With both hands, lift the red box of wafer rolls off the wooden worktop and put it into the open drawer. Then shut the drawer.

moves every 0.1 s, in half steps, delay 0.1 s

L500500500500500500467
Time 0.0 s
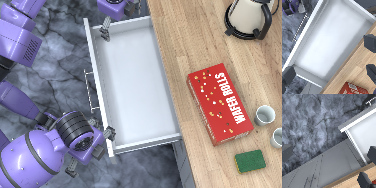C568 R459774315500600500553500585128e388733275 L477779427500600500553500585128e432757487

L513500494499498496500
L531500484498498492500
L550502474498496488500e535516479
L565504467500494485500e544520472
L575504460497494482500e544516467
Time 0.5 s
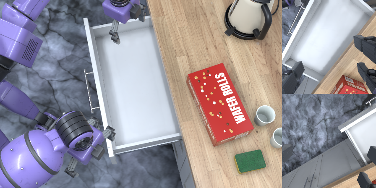C568 R459774315500600500553500585128e388733275 L485780422507600499551498586095e436758484

L583508457496494480500e541510464
L590508453497494478500
L592512452497494478500
L592514452495494476500
L592516452495494476500
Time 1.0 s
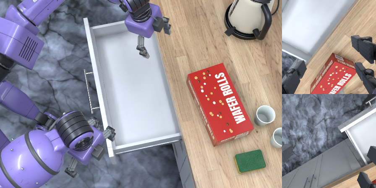C568 R459774315500600500553500585128e388733275 L508782410524597497545492589095e447760473

L593518454497492478500e524494463
L592522452497492478500e524496463
L590522453495494476500
L589530455495494476500
L589532457496492474500
